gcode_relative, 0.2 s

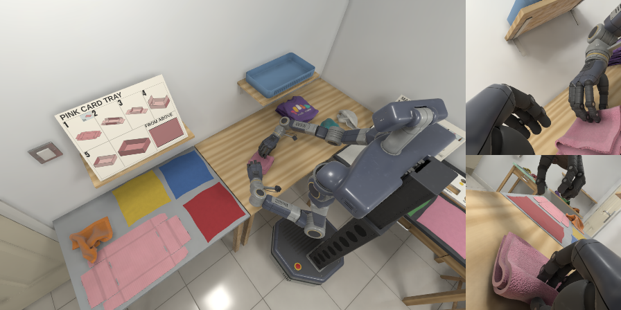R 514 79 24, -10 43 -90, -21 87 44, 14, tips 15 37 121, 21 65 124, 4 68 124, -13 67 122, -27 69 110. L 416 232 123, 42 -42 -81, -73 38 -57, 34, tips 15 -22 124, 21 -72 125, 4 -71 125, -13 -72 121, -28 -74 109. Base. Camera -60 753 1225, 47 -34 -81, -56 -83 2

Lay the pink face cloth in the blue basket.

T1 G91 G1 X-0.6 Y1.5 Z1.0 A0.2 B0.1 C0.0 S0.0
T1 M100 (thumb) 0.3 1.3 -0.1
T1 M100 (index) 0.1 -1.3 -0.2
T1 M100 (middle) 0.0 -1.2 0.5
T1 M100 (ring) 0.0 -1.1 0.0
T1 M100 (little) -0.1 -1.2 0.0
